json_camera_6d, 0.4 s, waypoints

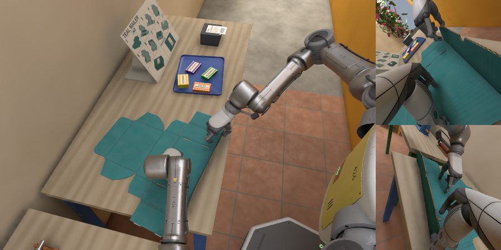R 125 58 1105, 2 62 78, -89 37 -27, 30, tips 14 19 123, 17 83 124, 7 47 80, -11 43 71. L -56 178 1062, -8 58 81, -39 73 -56, 49, tips 11 -7 133, 13 -98 134, 7 -47 79, -11 -43 70. Base. Camera 957, -3 -62 -78
{"right": {"position": [0.125, 0.058, 1.105], "rotation": [0.456, 0.690, -0.562, -0.890, 0.367, -0.271], "gripper": 0.030, "thumb": [0.014, 0.019, 0.123], "index": [0.017, 0.083, 0.124], "middle": [0.007, 0.047, 0.080], "ring": [-0.011, 0.043, 0.071]}, "left": {"position": [-0.056, 0.178, 1.062], "rotation": [0.919, 0.359, -0.164, -0.386, 0.729, -0.565], "gripper": 0.049, "thumb": [0.011, -0.007, 0.133], "index": [0.013, -0.098, 0.134], "middle": [0.007, -0.047, 0.079], "ring": [-0.011, -0.043, 0.070]}, "base": [0.000, 0.000, 0.000]}

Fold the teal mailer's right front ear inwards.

{"right": {"position": [0.117, 0.056, 1.106], "rotation": [0.701, 0.544, -0.462, -0.713, 0.558, -0.425], "gripper": 0.035, "thumb": [0.013, 0.015, 0.126], "index": [0.016, 0.085, 0.126], "middle": [0.007, 0.047, 0.080], "ring": [-0.011, 0.043, 0.071]}, "left": {"position": [-0.053, 0.191, 1.072], "rotation": [0.919, 0.350, -0.180, -0.388, 0.726, -0.568], "gripper": 0.048, "thumb": [0.011, -0.007, 0.134], "index": [0.016, -0.095, 0.136], "middle": [0.007, -0.047, 0.079], "ring": [-0.011, -0.044, 0.069]}, "base": [0.000, 0.000, 0.000]}
